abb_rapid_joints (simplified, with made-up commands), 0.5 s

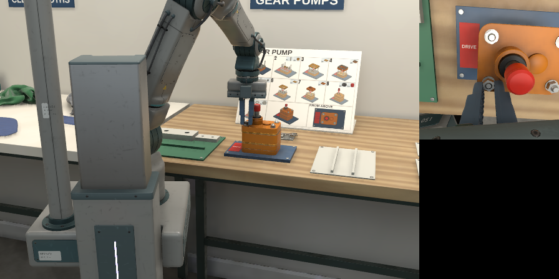R joints -64 -24 -100 119 -27 59 -13, 314 -293 104, 0 1 -100, -16 -99 -1, 12. Torso joints 448. Camera -1068 -212 492, 95 2 -31, 2 -100 -1
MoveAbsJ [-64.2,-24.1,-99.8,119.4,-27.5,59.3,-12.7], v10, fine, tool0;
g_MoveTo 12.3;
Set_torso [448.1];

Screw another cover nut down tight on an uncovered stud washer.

MoveAbsJ [-74.7,-14.3,-115.7,119.5,-15.7,55.3,42.2], v150, fine, tool0;
g_MoveTo 0.0;
